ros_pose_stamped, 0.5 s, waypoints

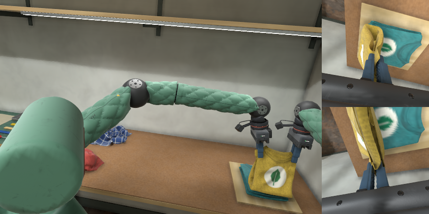R 866 -471 202, -8 -2 -100, 93 35 -8, 6. L 819 -345 201, 0 -24 -97, 94 34 -8, 7. Base. Camera -97 -348 680, 82 45 -35, 50 -86 7
right_pose: {position: {x: 0.8663, y: -0.4707, z: 0.2018}, orientation: {x: -0.567, y: -0.822, z: 0.032, w: 0.026}}
right_gripper: {position: 0.0063}
left_pose: {position: {x: 0.8189, y: -0.3445, z: 0.2014}, orientation: {x: 0.566, y: 0.816, z: -0.097, w: 0.069}}
left_gripper: {position: 0.0069}
base: {forward: 0.0000, left: 0.0000, turn_left: 0.000}

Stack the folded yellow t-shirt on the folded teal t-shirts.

right_pose: {position: {x: 0.9374, y: -0.4426, z: 0.1213}, orientation: {x: -0.561, y: -0.814, z: 0.125, w: 0.088}}
right_gripper: {position: 0.0055}
left_pose: {position: {x: 0.8896, y: -0.3168, z: 0.1217}, orientation: {x: 0.557, y: 0.811, z: -0.182, w: -0.005}}
left_gripper: {position: 0.0000}
